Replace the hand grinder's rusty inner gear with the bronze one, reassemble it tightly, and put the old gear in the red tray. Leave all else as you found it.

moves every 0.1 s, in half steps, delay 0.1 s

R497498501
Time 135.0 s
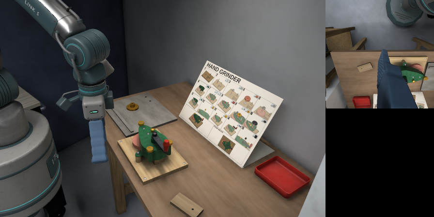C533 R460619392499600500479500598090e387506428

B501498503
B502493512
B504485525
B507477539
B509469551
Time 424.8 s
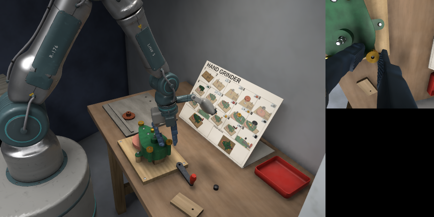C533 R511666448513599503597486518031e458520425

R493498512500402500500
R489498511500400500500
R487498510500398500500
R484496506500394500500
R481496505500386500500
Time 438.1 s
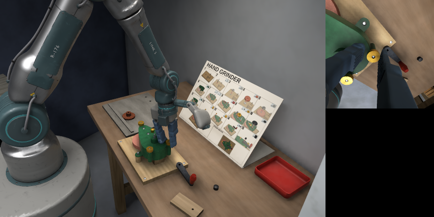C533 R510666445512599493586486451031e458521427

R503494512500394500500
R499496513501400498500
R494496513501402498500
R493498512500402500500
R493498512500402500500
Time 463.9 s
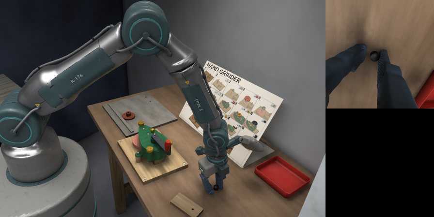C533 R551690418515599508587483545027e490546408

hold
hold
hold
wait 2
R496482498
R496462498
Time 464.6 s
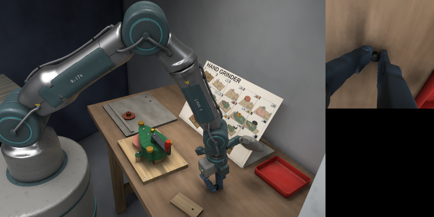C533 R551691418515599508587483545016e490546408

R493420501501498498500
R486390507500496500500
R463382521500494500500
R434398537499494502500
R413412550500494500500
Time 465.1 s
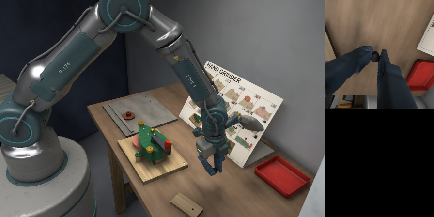C533 R546669420516598509586482548016e479533408

R405418555
R400420555499494502500
R399422557
R398432561501494503500
R395450562501494503500
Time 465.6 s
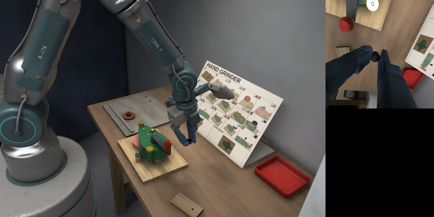C533 R523649434516598508584482551016e455515412

R390484564501494503500
R393512563501494503500
R411532551
R437534536
R466524518
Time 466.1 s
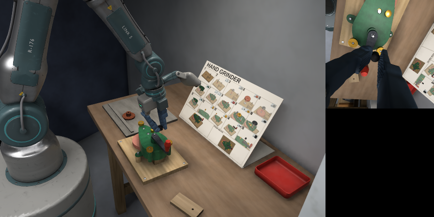C533 R500649448515598509582482555016e439509416

R486510507502498501500
hold
hold
hold
R494508504
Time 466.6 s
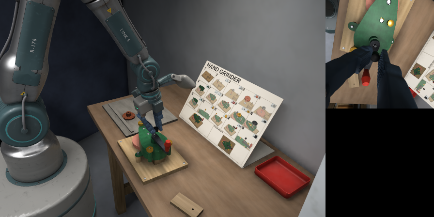C533 R497651450515598510581482555016e440510418

R491518511
R490520513
R492514509
R494510504
R496510500
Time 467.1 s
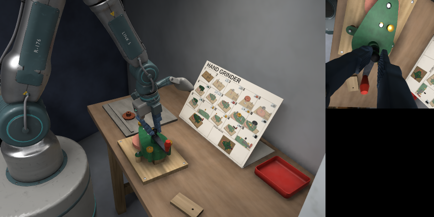C533 R496656452515598510581482555016e442511421

R498508499
R498506499
R498506499
hold
R498502499
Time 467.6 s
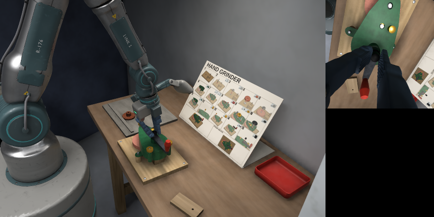C533 R496658453515598510581482555016e444512422

hold
hold
hold
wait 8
R498502499
R498506499
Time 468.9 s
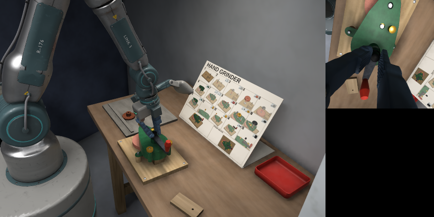C533 R496658453515598510581482555016e445512422

R498510499
R498512499
R498516499
R499520497
hold
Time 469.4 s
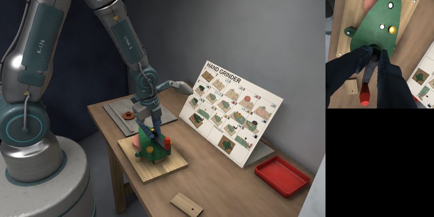C533 R496659453515598510581482555016e446513423

hold
R497510497
R497500497
R497492497
R497484497
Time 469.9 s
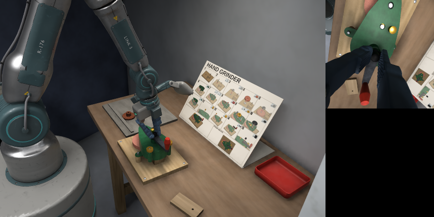C533 R496659453515598510581482555016e445513423

hold
R498490499
hold
hold
hold
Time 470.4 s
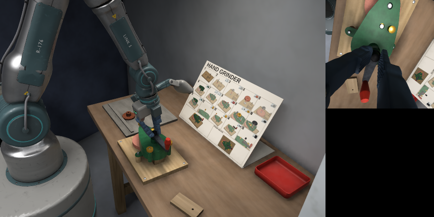C533 R496658453515598510581482555016e444512422

R498500499
R498506499500500500511
hold
hold
hold
hold
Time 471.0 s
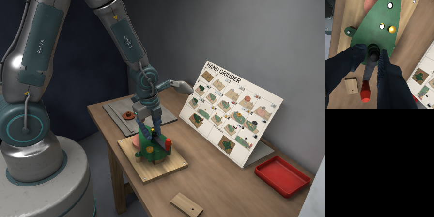C533 R496659453515598510581482555027e445513422

hold
R496494498
R498470499
R497446507
R480456546497492503500
R458490589496482505500
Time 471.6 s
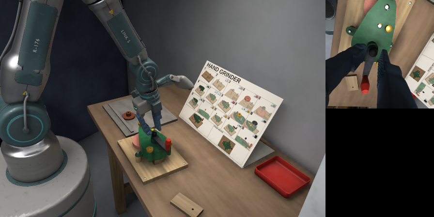C533 R496652454515598510581482555027e441510420

R446518616495474507500
R441526618495474507500
R440526616495474507500
R440528614496474505500
R443532613498474506500
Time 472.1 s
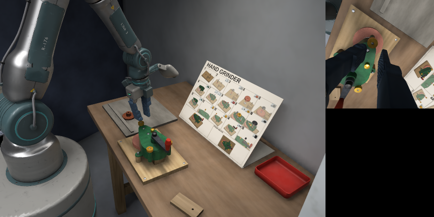C533 R483656481508599507569490572027e440514434

R443536613498474506503
R444540611495474507500
R444542611495476507500
R444544611496476505500
R445542607496476505500
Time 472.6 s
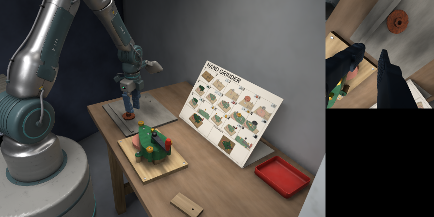C533 R470666509503600502552497585030e439525455

R456534588498478504500
R468524565498484504500
R482512532
R492504509
hold
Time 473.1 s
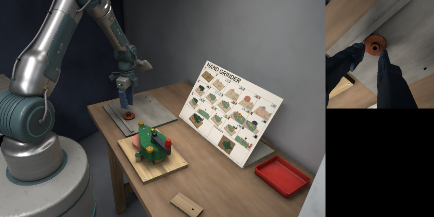C533 R462673526500600499540501592030e437536470

R501498498
hold
R500516500
R499544497
R499562497
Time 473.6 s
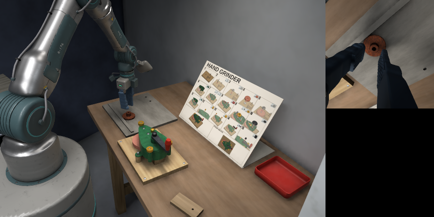C533 R462675527500600500540500592030e437536470

R499558497
R499538497
R499520493
R499506493
hold
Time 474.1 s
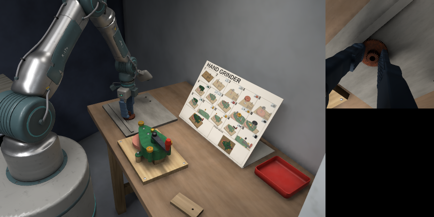C533 R462686526500600500540500592030e439543476

R498502495500500500480
hold
hold
hold
hold
